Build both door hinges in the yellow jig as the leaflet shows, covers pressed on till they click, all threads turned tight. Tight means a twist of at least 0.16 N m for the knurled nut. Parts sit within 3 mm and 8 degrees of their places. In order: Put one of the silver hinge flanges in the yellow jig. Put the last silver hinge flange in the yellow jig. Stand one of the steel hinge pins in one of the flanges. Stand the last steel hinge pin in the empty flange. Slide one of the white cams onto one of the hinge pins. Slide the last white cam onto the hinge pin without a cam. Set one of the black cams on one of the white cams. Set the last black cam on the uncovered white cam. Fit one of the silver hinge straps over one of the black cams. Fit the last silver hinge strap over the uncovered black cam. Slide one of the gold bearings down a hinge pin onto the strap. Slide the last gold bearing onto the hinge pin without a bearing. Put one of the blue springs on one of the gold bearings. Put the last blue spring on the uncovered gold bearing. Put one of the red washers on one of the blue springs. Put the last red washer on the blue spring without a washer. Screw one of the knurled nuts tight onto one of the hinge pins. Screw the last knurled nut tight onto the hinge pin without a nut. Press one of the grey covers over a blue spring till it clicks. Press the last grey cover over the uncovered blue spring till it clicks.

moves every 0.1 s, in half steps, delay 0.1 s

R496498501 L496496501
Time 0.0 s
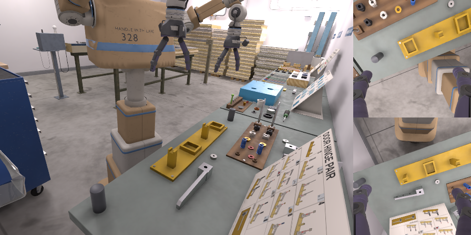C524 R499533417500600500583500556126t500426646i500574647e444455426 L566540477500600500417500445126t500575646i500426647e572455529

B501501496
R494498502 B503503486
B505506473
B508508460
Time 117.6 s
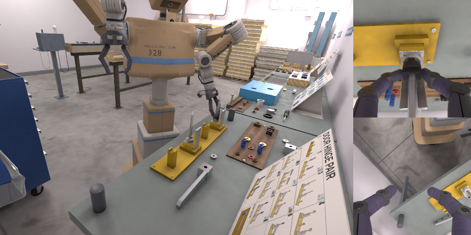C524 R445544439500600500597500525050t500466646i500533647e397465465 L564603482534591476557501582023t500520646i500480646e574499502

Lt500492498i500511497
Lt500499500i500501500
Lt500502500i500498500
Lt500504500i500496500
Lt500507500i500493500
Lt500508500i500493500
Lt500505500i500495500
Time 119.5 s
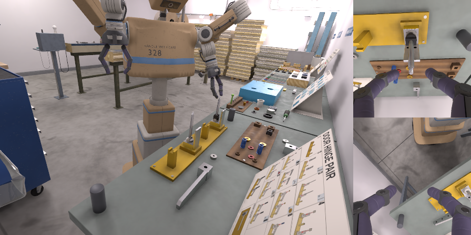C524 R445544439500600500597500525050t500467646i500533647e397465465 L563574484534591475556502583042t500530646i500471646e577475513

L553482494502492499500
L561504493500492500500e538510520
L569522493500490500500
L579538490500486500500
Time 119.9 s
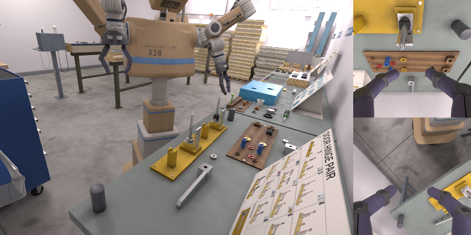C524 R445544439500600500597500525050t500467646i500533647e397465465 L574570482535591477552501585042t500530646i500471646e585473519

L587552489500484500500
L594562487500482500500
L602570484499480498500e548576506
L606574483497478499500e549588510
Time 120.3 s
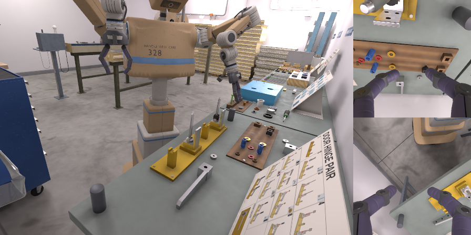C524 R445544439500600500597500525050t500467646i500533647e397465465 L591580479536592483542500591042t500530646i500471646e595483521

L608574484497478499500e543594509
L606572485499480498500e532592509
L601568487499484496500e518582503
L586560487497486497500e508568498
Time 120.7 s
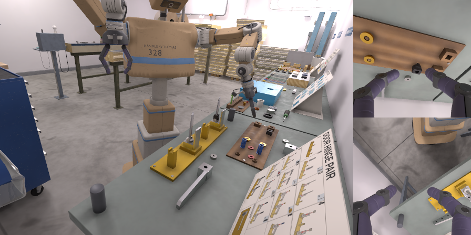C524 R445544439500600500597500525050t500467646i500533647e397465465 L614596475539591489528500596042t500530646i500471646e604501523

L572548488497490497500e499556496
L554536491497494499500e496546495
L538526494497498499500e497536497
L522516497e497524497
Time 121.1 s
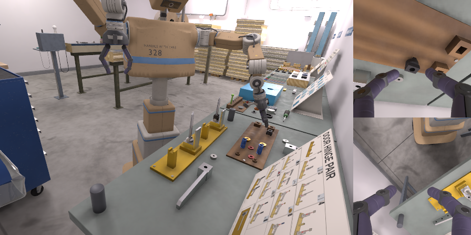C524 R445544439500600500597500525050t500467646i500533647e397465465 L630607473541591492520499598042t500530646i500471646e604513523

L508504499e497512497
Le494498494
L496498501
hold
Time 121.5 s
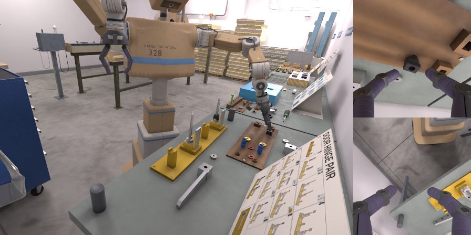C524 R445544439500600500597500525050t500467646i500533647e397465465 L634610472541591492520500598042t500530646i500471646e604515523

hold
hold
hold
L496494501
hold
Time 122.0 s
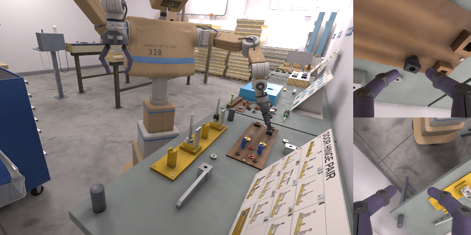C524 R445544439500600500597500525050t500467646i500533647e397465465 L634610472541591491520500598042t500530646i500471646e604515523

hold
hold
L503506503
L509518501
L513526500
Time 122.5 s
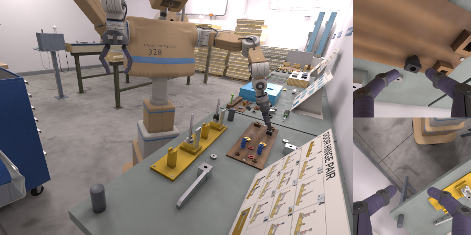C524 R445544439500600500597500525050t500467646i500533647e397465465 L634610472541591491520500598042t500530646i500471646e604515523

L512526498499502498500
L511524501e492530494
L509520501e494532495
L507514502
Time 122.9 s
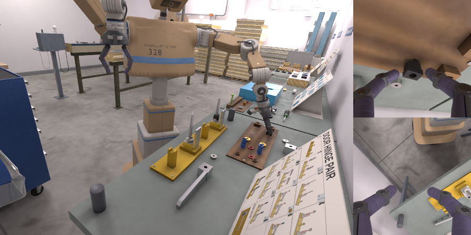C524 R445544439500600500597500525050t500467646i500533647e397465465 L636616471542591491520500598042t500530646i500471646e602521522

L504508501
hold
L499498503
hold
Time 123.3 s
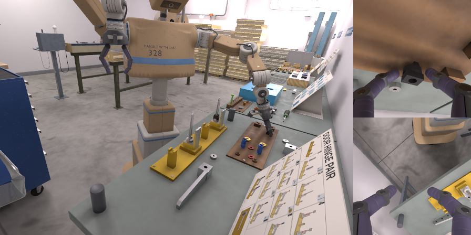C524 R445544439500600500597500525050t500467646i500533647e397466465 L638619471542590491520500598042t500530646i500471646e602523522

hold
Lt500488500i500512500
hold
Lt500491500i500508500
Lt500498499i500506498
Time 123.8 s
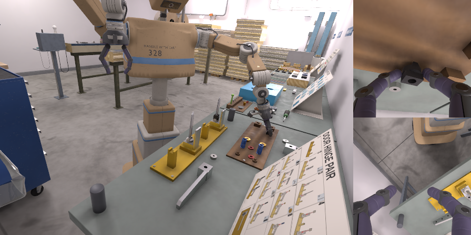C524 R445544439500600500597500525050t500467646i500533647e397466465 L638619471542590491521500598029t500522646i500477647e602523522

Lt500493496i500515494
Lt500487494i500523490
L499490503t500486494i500520491
L499476503t500484495i500521492
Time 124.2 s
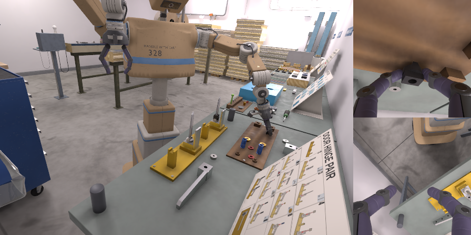C524 R445544439500600500597500525050t500467646i500533647e397466465 L638619471542590491521500598026t500522646i500479646e602523522

L499462503
L495452504502502499500
L486448509508516499500i500522492
L469450516520538498500
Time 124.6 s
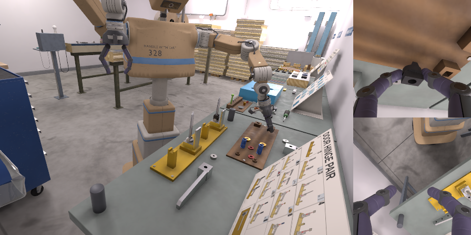C524 R445544439500600500597500525050t500467646i500533647e397466465 L638613471542590491521500598026t500521646i500479646e604519523

L457456522530556497500
L449460525536568495500
L448462527541576496500e493460492
L450466526543578497500e488460487
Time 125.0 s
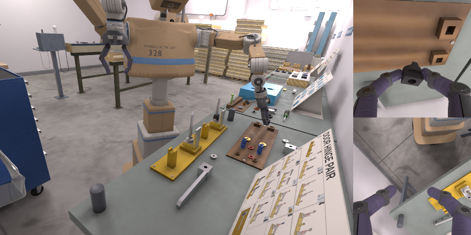C524 R445544439500600500597500525050t500467646i500533647e397465465 L628603476541591493560479577026t500521646i500479646e606509525

L453468523543578497500e485462486
L454472521541576497500
L456472520539576498500
L459474522540576500500
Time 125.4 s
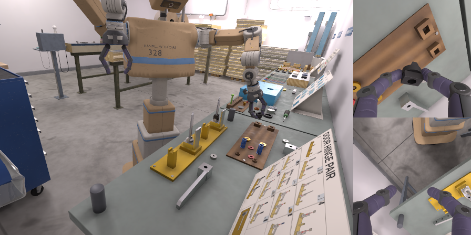C524 R445544439500600500597500525050t500467646i500533647e397465465 L619597480541591497589461524026t500521646i500479646e604501523

L460474521540576500500
L462476518540574500500
L460476519540578502500e479470486
L460476519540578502500e476470484
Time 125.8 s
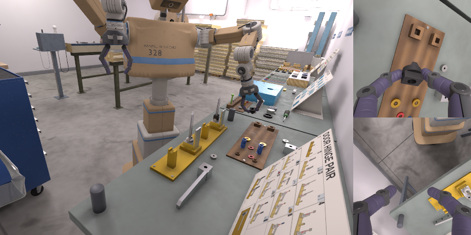C524 R445544439500600500597500525050t500467646i500533647e397465465 L612592484541591500587461470026t500521646i500479646e602497522

L462476518539576502500e479472488
L464476520539576504500e479476488
L464478520539576504500
L464478518539576504500
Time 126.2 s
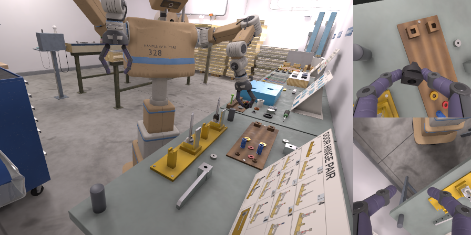C524 R445544439500600500597500525050t500467646i500533647e397465465 L604588487540592503555479419026t500521646i500479646e598490520

L462478518540578506500
L462476518540578506500
L462476518538578507500
L464478518537576509500e475474493
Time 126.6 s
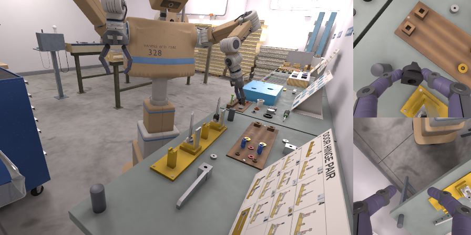C524 R445544439500600500597500525050t500467646i500533647e397465465 L596584491540592506502506400026t500521646i500479646e593486518

L464478520538576509500
L464476520538578509500
L464476518537576509500
L462476518539576511500
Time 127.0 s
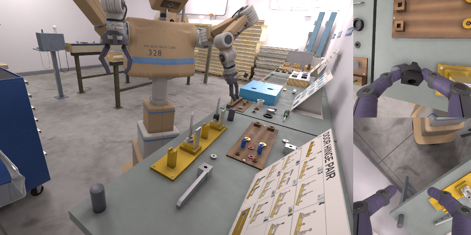C524 R445544439500600500597500525050t500467646i500533647e397465465 L588579495539592509448530420026t500521646i500479646e588480517

L462476520539578511500
L460476521538578513500
L460476521538576513500
L459476522538576513500e467476496
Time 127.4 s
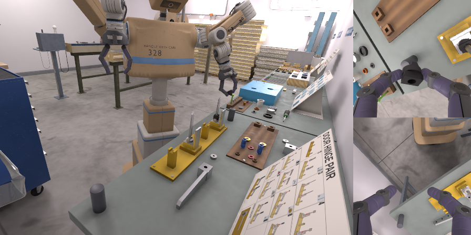C524 R445544439500600500597500525050t500467646i500533647e397465465 L580575498538592512413540470026t500521646i500479646e583476517

L457474522538576513500
L457472522536576516500
L453470523536576516500
L452470526536574516500
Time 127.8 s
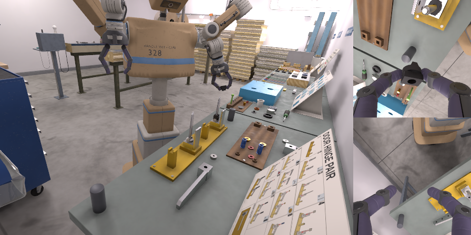C524 R445544439500600500597500525050t500467646i500533647e397465465 L570569503538591516413529539026t500521646i500479646e575469517

L448470527536572516500
L446468528535570516500
L451470524527554512500
L460476521518534509500e473480507
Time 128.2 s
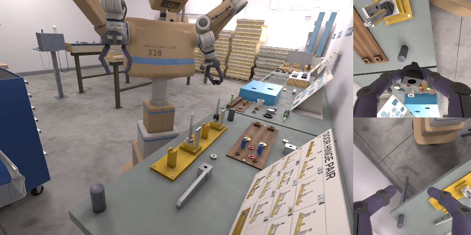C524 R445544439500600500597500525050t500467646i500533647e397465465 L560563508538591519439509579026t500521646i500479646e570466517

L475486514
L490492509503502501500
hold
hold
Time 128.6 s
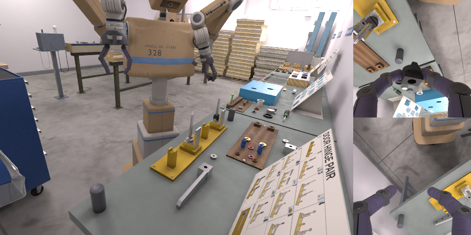C524 R444544439500600500597500525050t500467646i500533647e397465465 L554560510537591520452500588026t500521646i500479646e566462518

hold
hold
hold
L503500503
hold
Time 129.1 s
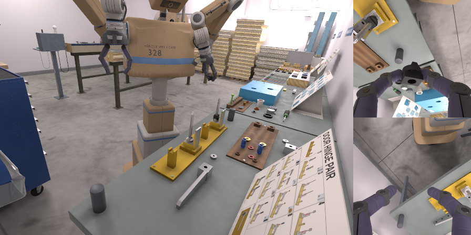C524 R445544439500600500597500525050t500467646i500533647e397465465 L554560511537591520452500587026t500521646i500479646e566463518

hold
hold
B502500497
B507500489
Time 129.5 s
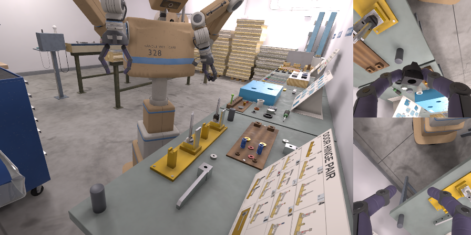C524 R444544439500600500597500525050t500467646i500533647e397465465 L555560510537591520452500587026t500521646i500479646e566463518

B514500477
B521499465
B527499454
B533498445
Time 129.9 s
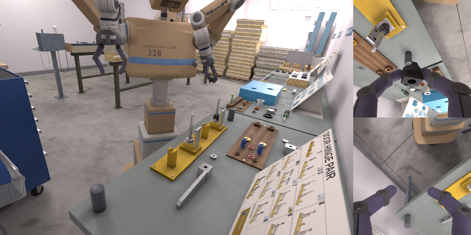C524 R439544436500600500598500518050t500467646i500533647e394466465 L554560499539591518458500591026t500521646i500479646e566463508

B539498436
B542497432
B543497430
B544497428
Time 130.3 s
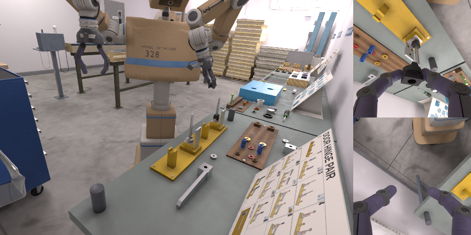C524 R423544429500600500600500499050t500467646i500533647e385466467 L548560470541591510476500597026t500521646i500479646e562463479

B542497430
B540497434
B537498440
B531498449
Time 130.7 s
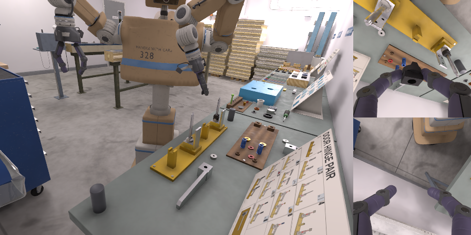C524 R405545426500600500598500479050t500466646i500533647e375465471 L535560441542591502496500600026t500521646i500479646e550463447

B525499458
B519499469
B511500482
hold
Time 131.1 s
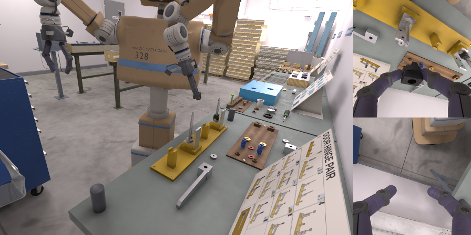C524 R394545426500600500595500468050t500467646i500533647e369465475 L525560426542590497507500600026t500521646i500479646e539463427

hold
hold
hold
hold
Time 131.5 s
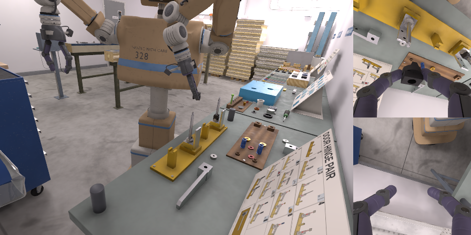C524 R394544427500600500595500468050t500467646i500533647e369465475 L526560426542591497507500600026t500521646i500479646e539463426

L499512498500504500500
L497526499500508500500
L496536499500514500500
L495540497500516500500
